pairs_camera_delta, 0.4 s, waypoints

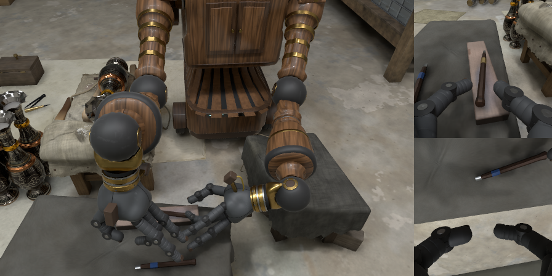R -149 200 584, -4 86 50, 98 13 -14, 22, tips 0 -21 129, 23 100 131, 0 19 131, -23 102 129. L -34 164 724, -94 18 27, 11 -62 78, 24, tips 0 22 145, 23 -94 136, 0 -20 147, -23 -93 137. Camera 684, 0 -73 -68

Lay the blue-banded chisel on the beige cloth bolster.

R: position x=+10 y=+12 z=+13 rotation rx=+2.1 ry=+13.3 rz=+9.3 thumb thumb_x=+0 thumb_y=+0 thumb_z=+0 index index_x=+0 index_y=+3 index_z=-3 middle middle_x=+0 middle_y=+0 middle_z=+0 ring ring_x=+0 ring_y=+0 ring_z=+0 | L: position x=+74 y=-24 z=-22 rotation rx=+0.1 ry=+0.0 rz=+0.1 grip=+1 thumb thumb_x=+0 thumb_y=+1 thumb_z=+0 index index_x=+0 index_y=-8 index_z=-6 middle middle_x=+0 middle_y=+0 middle_z=+0 ring ring_x=+0 ring_y=-8 ring_z=-6
